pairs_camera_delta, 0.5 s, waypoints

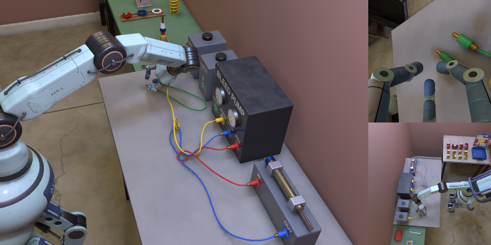R -135 -170 1628, -61 24 76, 60 76 25, 24, tips 0 -20 146, 18 10 147, -18 10 147. Base. Camera 1931, 1 -72 -70

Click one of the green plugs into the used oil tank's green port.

position x=+7 y=+8 z=+42 rotation rx=+0.1 ry=-2.1 rz=-2.0 thumb thumb_x=+0 thumb_y=-1 thumb_z=+0 index index_x=+1 index_y=+0 index_z=-1 middle middle_x=+0 middle_y=+0 middle_z=+0 | base forward=+0 left=+0 turn_left=+0.0
